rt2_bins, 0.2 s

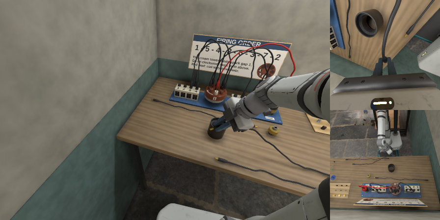R 412 40 163, 12 43 -89, -89 -35 -29, 13. Base. Camera 4 167 599, 72 15 -68, 21 -98 0

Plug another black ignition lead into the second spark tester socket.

0 142 155 129 109 114 145 255 128 128 128
